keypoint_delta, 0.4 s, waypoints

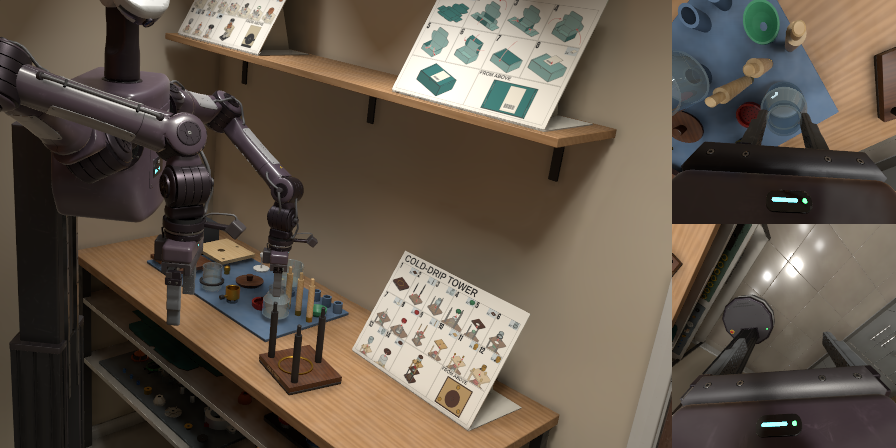R -205 581 1184, 0 100 0, -2 0 -100, 110. L -76 893 1958, 0 100 0, 4 0 -100, 47. Base. Camera 997, 3 33 94, 100 -10 0

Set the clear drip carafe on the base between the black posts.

R499500500501500500501500500 L519389429500501509501501490 B500500500
